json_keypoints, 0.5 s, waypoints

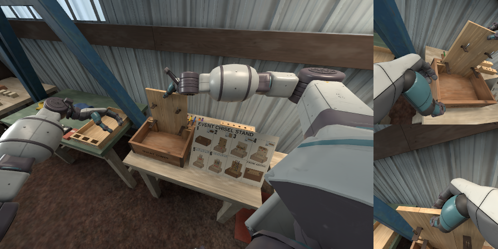R 732 -289 359, 55 45 -71, 64 -77 0, 10, tips 21 41 153, 29 72 154, 6 72 155. L 775 35 233, -63 -44 -64, -71 67 23, 69, tips 21 -14 153, 30 -103 155, 6 -103 154. Base. Head -32 44. Camera 121 -44 735, 61 -38 -69, -53 -85 0
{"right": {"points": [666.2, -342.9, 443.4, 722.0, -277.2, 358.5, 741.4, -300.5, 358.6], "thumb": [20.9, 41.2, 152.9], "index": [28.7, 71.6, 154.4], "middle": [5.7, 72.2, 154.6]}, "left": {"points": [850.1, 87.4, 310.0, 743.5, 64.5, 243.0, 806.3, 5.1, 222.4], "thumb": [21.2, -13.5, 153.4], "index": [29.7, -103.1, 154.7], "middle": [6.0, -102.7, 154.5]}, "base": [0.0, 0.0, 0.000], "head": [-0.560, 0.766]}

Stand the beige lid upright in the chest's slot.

{"right": {"points": [666.1, -341.7, 443.3, 721.2, -275.0, 358.6, 742.0, -300.0, 358.7], "thumb": [20.9, 40.0, 152.9], "index": [28.4, 73.3, 154.6], "middle": [5.6, 73.3, 154.7]}, "left": {"points": [850.0, 87.7, 311.2, 743.3, 64.9, 244.1, 806.4, 5.2, 223.5], "thumb": [20.9, -13.2, 153.3], "index": [29.7, -103.2, 154.7], "middle": [6.0, -101.8, 154.5]}}
